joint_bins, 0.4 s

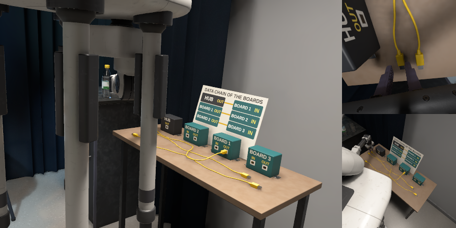R joints -52 81 89 47 -84 -77 -64, 871 322 49, 14 -1 -99, -92 36 -13, 25. Torso joints 662. Camera -561 -591 499, 85 47 -23, 49 -87 7

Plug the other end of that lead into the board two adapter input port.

132 120 133 126 139 135 123 58 128
